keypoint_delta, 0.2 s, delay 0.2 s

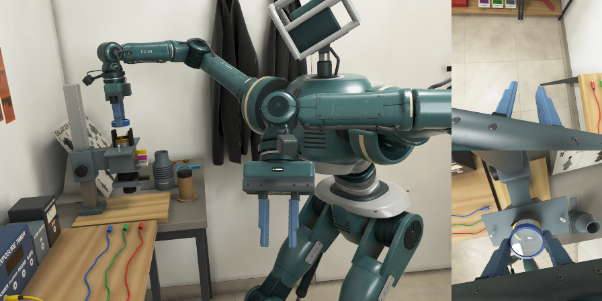R -347 256 1325, 1 100 0, -8 0 100, 55. L 58 324 614, -11 87 -48, -98 0 21, 32. Base. Camera 562, -2 27 96, 100 7 0

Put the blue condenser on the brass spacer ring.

R499506499501501510502500492 L500500500500500500500500500 B500500500
